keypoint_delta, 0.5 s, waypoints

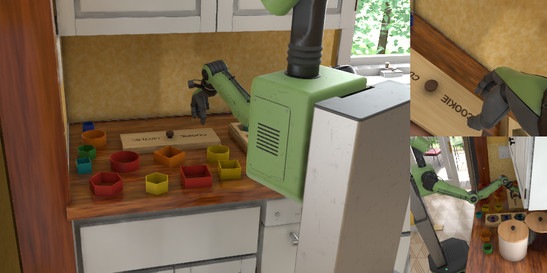R -4 620 1619, 0 100 0, -32 0 95, 50, tips 15 14 125, 24 79 126, 6 79 125, -10 40 66. Base. Camera 710, 1 39 92, 100 -2 0

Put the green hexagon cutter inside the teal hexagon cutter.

R498499498502500497499500505t499500500i500500500m500499500r500500500 B511500544
